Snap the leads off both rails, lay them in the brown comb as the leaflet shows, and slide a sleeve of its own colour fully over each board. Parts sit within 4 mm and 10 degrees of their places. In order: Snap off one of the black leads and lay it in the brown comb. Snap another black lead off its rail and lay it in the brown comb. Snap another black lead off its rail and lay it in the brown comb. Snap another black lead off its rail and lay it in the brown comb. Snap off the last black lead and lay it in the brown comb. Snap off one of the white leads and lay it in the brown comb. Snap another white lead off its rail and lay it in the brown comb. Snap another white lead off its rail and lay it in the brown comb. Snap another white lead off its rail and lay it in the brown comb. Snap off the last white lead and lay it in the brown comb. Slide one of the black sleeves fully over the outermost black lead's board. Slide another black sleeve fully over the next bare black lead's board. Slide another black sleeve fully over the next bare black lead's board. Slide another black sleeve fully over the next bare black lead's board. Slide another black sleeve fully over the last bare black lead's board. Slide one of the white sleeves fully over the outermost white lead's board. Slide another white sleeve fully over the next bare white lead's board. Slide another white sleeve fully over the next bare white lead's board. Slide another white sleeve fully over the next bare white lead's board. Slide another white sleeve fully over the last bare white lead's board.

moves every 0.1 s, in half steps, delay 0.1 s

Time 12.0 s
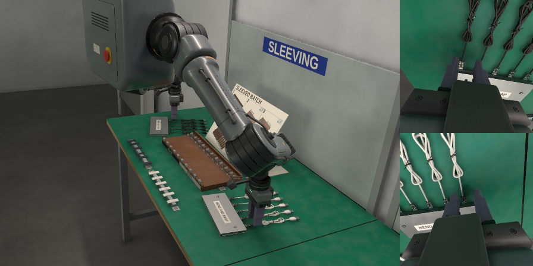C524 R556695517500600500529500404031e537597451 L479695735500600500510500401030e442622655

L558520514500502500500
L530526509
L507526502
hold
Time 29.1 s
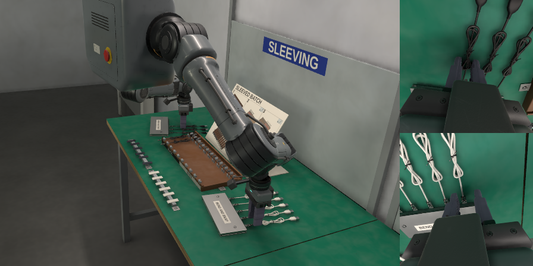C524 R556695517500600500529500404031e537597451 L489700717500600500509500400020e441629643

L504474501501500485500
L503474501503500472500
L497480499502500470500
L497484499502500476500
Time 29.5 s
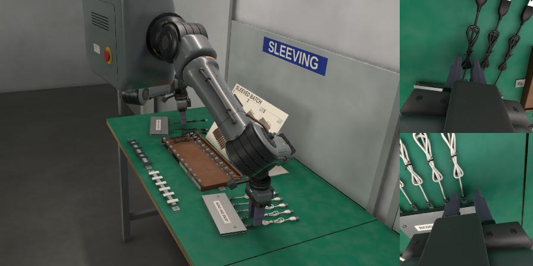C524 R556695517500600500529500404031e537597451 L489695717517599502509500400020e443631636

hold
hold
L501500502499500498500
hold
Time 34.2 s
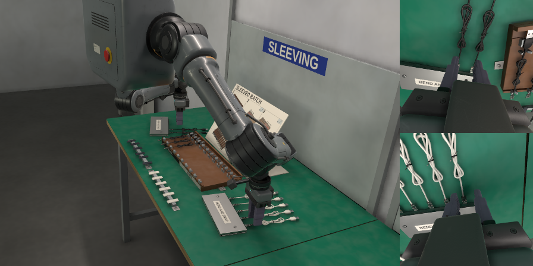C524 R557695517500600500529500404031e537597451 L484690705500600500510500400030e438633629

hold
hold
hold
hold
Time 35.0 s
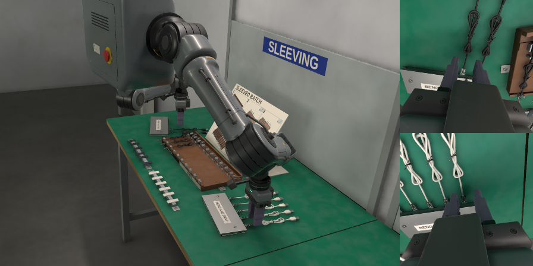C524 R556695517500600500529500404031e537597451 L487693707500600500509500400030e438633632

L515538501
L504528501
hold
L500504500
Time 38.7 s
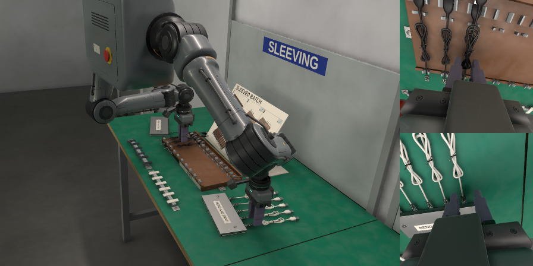C524 R556695517500600500529500404031e537597451 L491688645500600501542501409020e413634601

L502524451
L503534478
L502532495
L503522501500500500510
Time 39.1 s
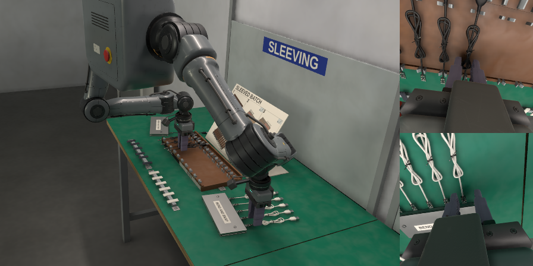C524 R556695517500600500529500404031e537597451 L492694638500600500542500409020e409634602

L501512502
hold
L498502501
hold
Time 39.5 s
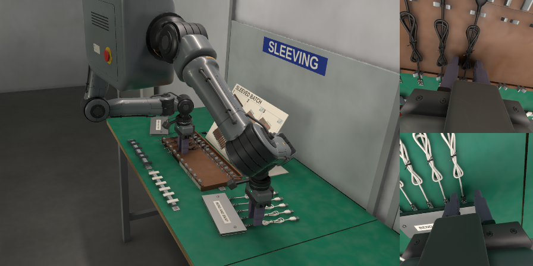C524 R556695517500600500529500404031e537597451 L492696638499600500542500409030e409634603

hold
hold
L501482502
L499468509
L496472537499506498500
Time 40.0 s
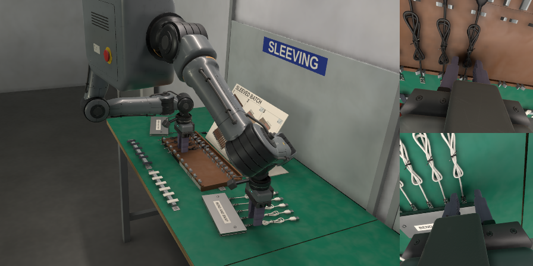C524 R556695517500600500529500404031e537597451 L492692639500600500542501409030e410634602

L492482570500512500500
L491490590500516500500
L489496599500516500500
L489500599500516500500
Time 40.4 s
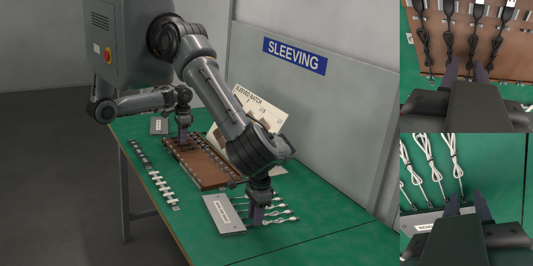C524 R557695517500600500529500404031e537597451 L490689657500600500532500405030e420635601

L490502601501518502500
L489502603501518502500
L488500601502516499500
L489500597502516499500
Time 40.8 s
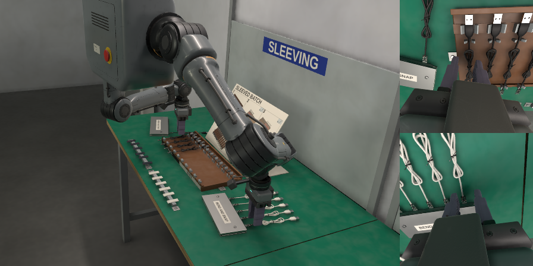C524 R557695517500600500529500404031e537597451 L487690680500600500519500402030e431636610

L488500593500516500500
L491500573500512500500
L495500546503506501500
L498500520503502501500
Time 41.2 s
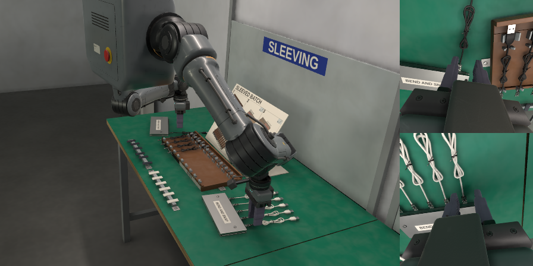C524 R557695517500600500529500404031e537597451 L485690696500600500510500400030e436635621

L499500504
hold
hold
L509510501
L518520502
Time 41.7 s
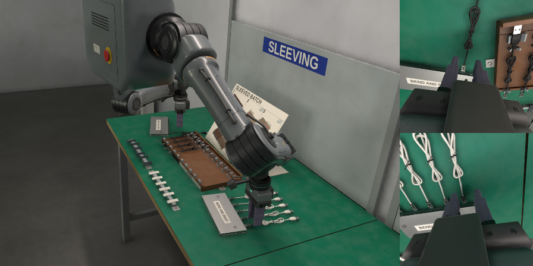C524 R556695517500600500529500404031e537597451 L485690697500600500510500400030e436635623

L524534502
L526544502
L517540500
L504528501
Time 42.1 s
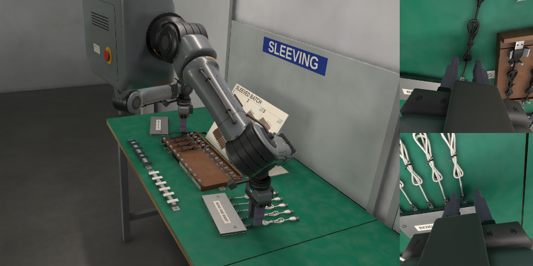C524 R557695517500600500529500404031e537597451 L490698697499600500510500400030e436634627

L500514500
hold
hold
L500498500500502500470
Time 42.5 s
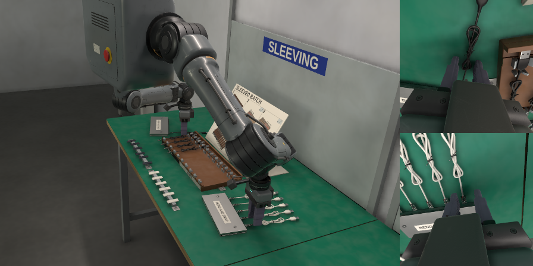C524 R556695517500600500529500404031e537597451 L490701697500600500510500400030e435634628

hold
L500500500
hold
hold
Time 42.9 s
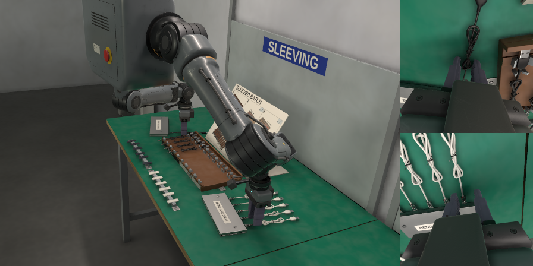C524 R556695517500600500529500404031e537597451 L490701697500600500509500400020e435634628

hold
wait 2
L500490500
L502480499499500496500
L504476499500500483500
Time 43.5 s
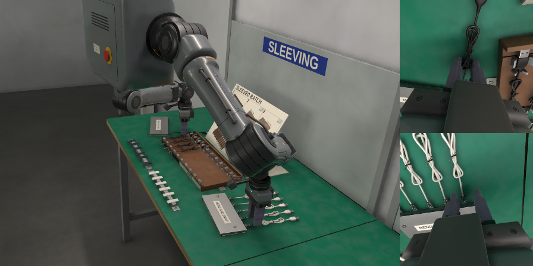C524 R556695517500600500529500404031e537597451 L490699697500600500509500400020e436634627

L503474501503500472500
L497478499503500472500
L497484499503498478500
L500492500500500487500
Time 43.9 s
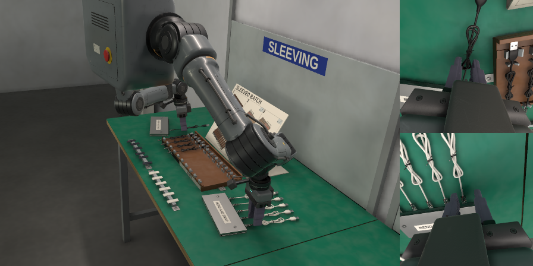C524 R556695517500600500529500404031e537597451 L491694697519598502509500400020e441635616

hold
L501498502500500500500
hold
L499500498
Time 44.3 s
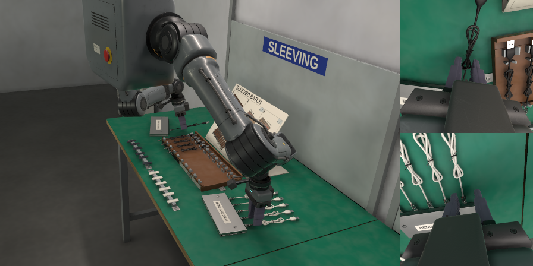C524 R556695517500600500529500404031e537597451 L491693697522597502509500400020e443635615

L499490485499496503500
L498480469498490507500
L495476442498484511500
L494476420498482511500
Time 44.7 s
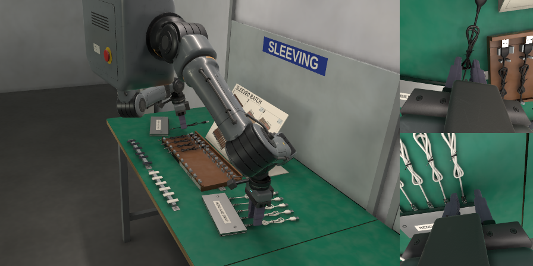C524 R557695517500600500529500404031e537597451 L490690692519598502514499401020e439635610

L497484406497484510500
L502494400497486510500
L505500399497484510500
L510500399495484510500
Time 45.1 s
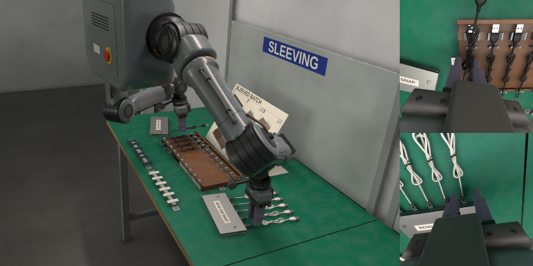C524 R557695517500600500529500404031e537597451 L490687671510599503527500404020e426635600

L512500401495484510500
L515500402497484510500
L514502400497488510500
L514502400496492508500
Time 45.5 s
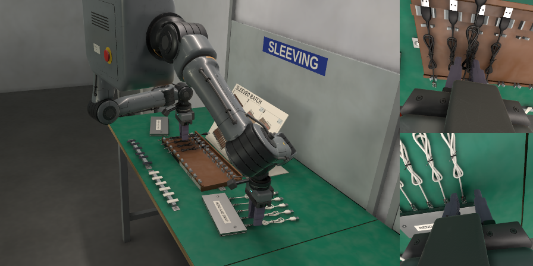C524 R556695517500600500529500404031e537597451 L493687648502600501539500408020e414635601

L517506408
L515512421498498501500
L509524452
L504532480
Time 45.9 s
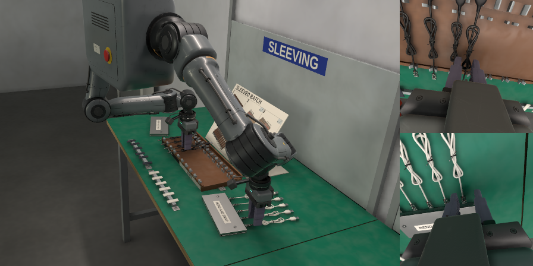C524 R556695517500600500529500404031e537597451 L496689629499600500542500409020e410634604

L502530495
L502522499500500500510
L501512502
hold
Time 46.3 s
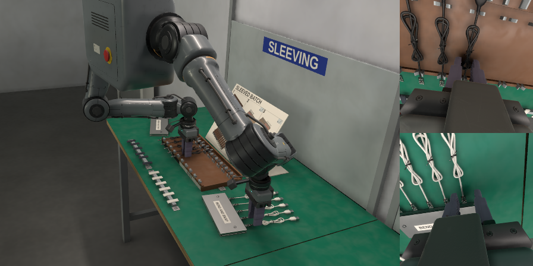C524 R556695517500600500529500404031e537597451 L497695628499600500542500409020e410634605

hold
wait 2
L500498500
R500502500e498496501 L500492500e498492501
Re495492504 L500484500e498484501
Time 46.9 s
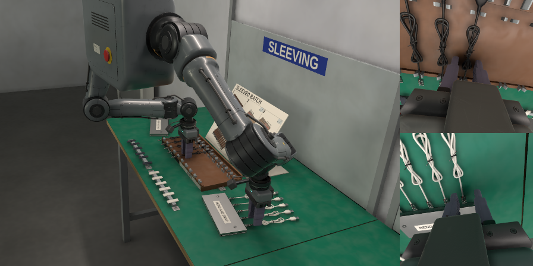C524 R556695517500600500529500404031e537597451 L497695628499600500542500409030e410634605

Re493488504 L500478500e498476501
Re491484505 L500474500e498470501
Re492482507 L500468500e498466501
Re490480508 L500464500e500464500
